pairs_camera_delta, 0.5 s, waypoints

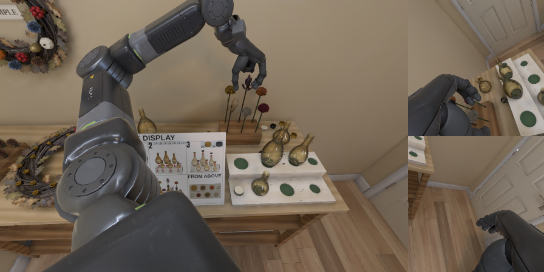R 516 450 117, 0 70 71, 66 -54 52, 96, tips 15 -12 123, 21 106 124, 4 106 125, -13 107 122, -28 104 102. L 126 -154 511, -1 70 72, -97 17 -18, 44, tips 15 -17 125, 23 -76 125, 7 -76 125, -10 -40 66, -21 -39 60. Base. Head 53 46. Camera 1482, 1 -70 -72

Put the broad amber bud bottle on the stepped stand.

R: position x=+11 y=+3 z=+4 rotation rx=+0.0 ry=-0.5 rz=+0.4 thumb thumb_x=+0 thumb_y=+0 thumb_z=+0 index index_x=+0 index_y=+0 index_z=+0 ring ring_x=+0 ring_y=+0 ring_z=+0 little little_x=+0 little_y=+0 little_z=+0 | L: position x=+13 y=+1 z=+1 rotation rx=+0.0 ry=-0.4 rz=+0.4 grip=+1 index index_x=+0 index_y=+0 index_z=+0 middle middle_x=+0 middle_y=+0 middle_z=+0 ring ring_x=+0 ring_y=+0 ring_z=+0 little little_x=+0 little_y=+0 little_z=-1 | base forward=+60 left=-39 turn_left=+9.8 | head pan=-0.1 tilt=+0.0
